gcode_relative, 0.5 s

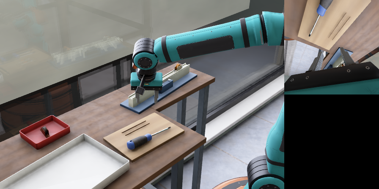R 449 270 124, 22 -18 -96, 63 78 0, 55. Camera -470 968 817, 70 -51 -50, -60 -80 -1

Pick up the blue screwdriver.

G91 G1 X-64.1 Y96.2 Z-7.4 A-2.8 B-3.0 C-32.9 S55.0
